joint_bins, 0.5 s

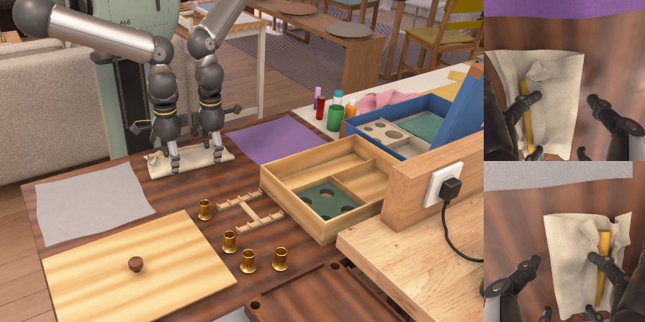R joints 100 24 -113 92 -71 10 -13, 546 -120 839, -2 1 -100, -99 15 3, 66, tips 0 -42 145, 23 103 129, 0 41 147, -23 102 129. L joints 103 3 -121 78 -62 20 -23, 565 2 837, -2 0 -100, 99 -17 -1, 65, tips 0 42 145, 23 -101 131, 0 -41 147, -23 -103 129. Torso joints 677. Base. Camera 1503 -515 1505, -70 46 -55, 55 83 0

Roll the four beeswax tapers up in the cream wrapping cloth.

128 129 128 131 129 125 130 134 128 128 128 128 128 128 128 128 128 128 128 128 128 130 129 133 129 123 131 130 128 128 128 128 128 128 128 128 128 128 128 128 128 128 128 128
